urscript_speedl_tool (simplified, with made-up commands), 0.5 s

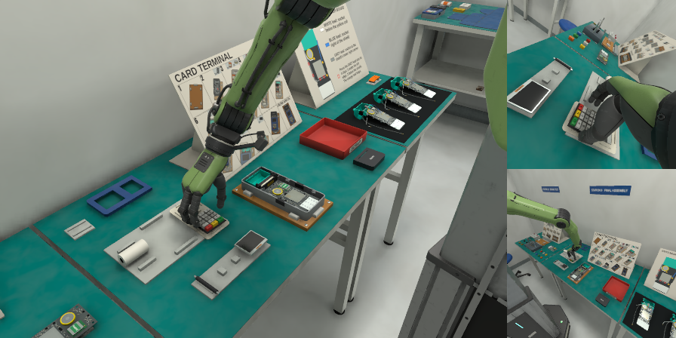R -101 581 670, -1 100 1, -67 0 -74, 63, tips 15 8 125, 24 85 125, 6 86 126, -10 40 66. Base. Camera 1443, 0 57 82, 100 0 0

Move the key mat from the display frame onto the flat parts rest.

speedl(in_tool([0.000, 0.001, 0.019, 0.00, 0.00, 0.00]), a=5)
rq_move(87)
set_thumb([0.000, 0.000, 0.000])
set_index([0.000, 0.000, 0.000])
set_middle([0.000, 0.000, 0.000])
set_ring([0.000, 0.000, 0.000])
set_base([0.000, 0.000, 0.000])
